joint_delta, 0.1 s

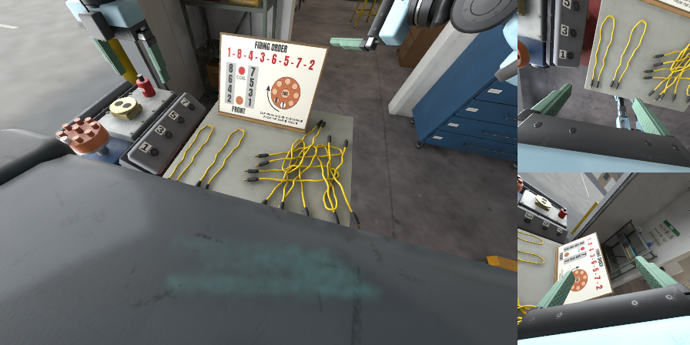R joints 112 37 -86 91 91 -25 -54, 617 -32 1294, 58 77 -25, 53 -12 84, 110. L joints -13 129 28 100 124 -82 25, 426 392 1198, 0 0 -100, 0 -100 0, 110. Torso joints 498. Base. Head 16 57. Camera 107 19 1409, 52 15 -84, 27 -96 0

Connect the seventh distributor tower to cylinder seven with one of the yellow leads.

R495528515505600394515500
